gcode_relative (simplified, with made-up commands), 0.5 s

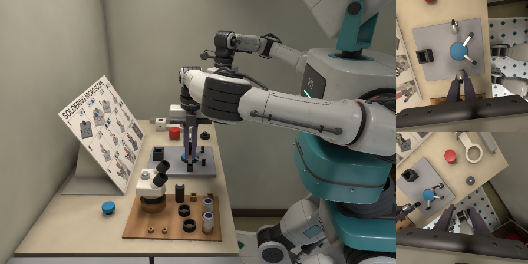R 390 -259 166, 0 0 -100, -58 -82 0, 50. L 469 -47 83, 0 0 -100, -99 -17 0, 11. Base. Camera 344 713 535, 12 -89 -43, -99 -15 3

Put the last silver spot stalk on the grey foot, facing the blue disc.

T2 G91 G1 X-1.1 Y-1.1 Z-3.4 A0.0 B0.0 C0.0 S0.4
